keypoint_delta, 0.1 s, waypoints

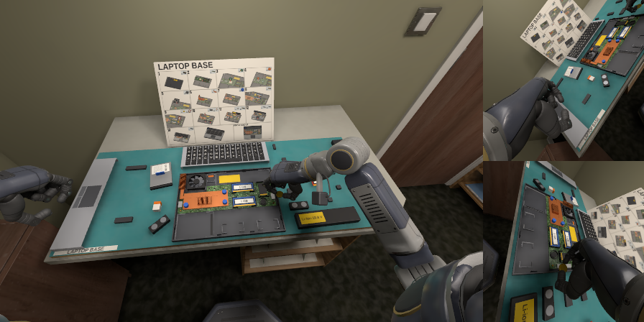R 111 522 318, 1 100 -1, -91 1 42, 8, tips 18 31 107, 18 62 108, 6 45 62, -10 42 56, -22 42 51. L -383 388 205, 0 100 0, -34 0 -94, 7, tips 18 -31 106, 18 -63 108, 6 -44 74, -10 -40 66, -21 -39 60. Base. Camera 1430, 0 76 65, 100 0 0

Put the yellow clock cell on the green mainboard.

R461507497491501503505501497t500505498i501493497m500499501r500499501l500500500 L500500500498501496501501505t500501500i500500500m500500500r500500500l500500500 B500500500
